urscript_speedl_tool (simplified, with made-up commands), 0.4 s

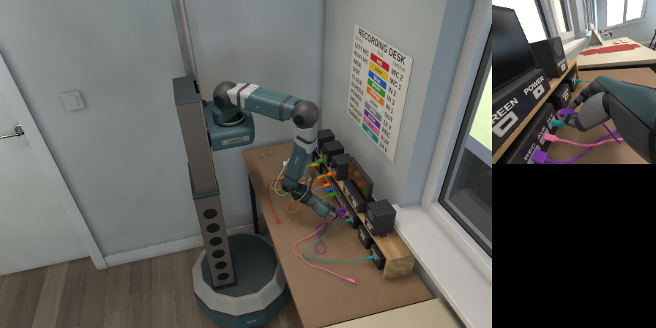R 283 1127 1100, 78 61 14, 18 0 -98, 5, tips 16 34 124, 16 61 124, 7 45 63. Base. Camera 1219, -5 60 80, 100 9 0

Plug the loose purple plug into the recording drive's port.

speedl(in_tool([-0.016, 0.076, -0.011, -0.12, 0.01, 0.09]), a=5)
rq_move(255)
set_thumb([0.000, 0.000, 0.000])
set_index([0.000, 0.000, 0.000])
set_middle([0.000, 0.000, 0.000])
set_base([0.000, 0.000, 0.000])
